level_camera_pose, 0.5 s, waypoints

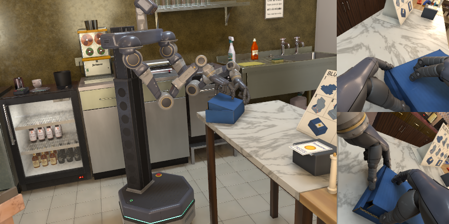R 280 417 1667, 2 100 -1, 89 -2 -45, 82, tips 15 2 126, 23 98 126, 5 101 125, -10 42 59, -21 41 53. L 356 446 1683, -50 75 -44, -78 -16 61, 93, tips 21 6 125, 24 -102 126, 6 -102 126, -10 -41 60, -22 -40 54. Base. Camera 1335, -2 28 96, 100 8 0
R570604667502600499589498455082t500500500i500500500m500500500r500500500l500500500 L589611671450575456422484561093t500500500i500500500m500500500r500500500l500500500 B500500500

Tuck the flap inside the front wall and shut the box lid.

R569606667486599507588516456067t500505500i500494501m500491501r500501497l500501498 L588613671450575457423484562078t494494501i500504501m501501500
